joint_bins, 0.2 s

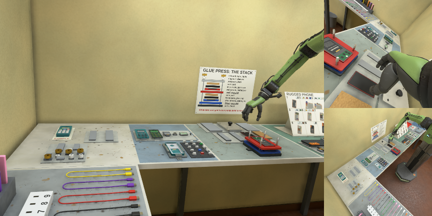R joints -55 78 85 15 66, 278 -514 118, 1 0 -100, 96 27 1, 62, tips 15 8 124, 23 85 126, 6 85 125, -10 40 66. Torso joints 850. Base. Camera 775 914 478, 3 -97 -23, -100 -5 7

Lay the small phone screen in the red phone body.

129 126 129 126 126 164 128 128 128 128 128 128 128 128 128 128 128 128 111 128 128 128
